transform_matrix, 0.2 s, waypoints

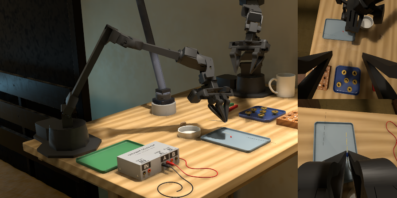R 396 -66 77, 54 -15 -83, 5 -98 21, 3. L 334 106 204, 13 -44 -89, -99 -16 -7, 61. Camera 1412 -1141 565, -77 58 -27, 61 79 -6
right matrix: 0.840 0.045 0.541 0.396 0.148 -0.978 -0.149 -0.066 0.522 0.205 -0.828 0.077; gripper: 0.003
left matrix: 0.109 -0.985 0.132 0.334 -0.887 -0.156 -0.435 0.106 0.449 -0.069 -0.891 0.204; gripper: 0.061

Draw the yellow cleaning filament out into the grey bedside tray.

right matrix: 0.814 0.154 0.561 0.385 0.281 -0.948 -0.147 -0.063 0.509 0.277 -0.815 0.088; gripper: 0.000
left matrix: 0.085 -0.989 0.120 0.334 -0.885 -0.130 -0.446 0.105 0.457 -0.069 -0.887 0.205; gripper: 0.044
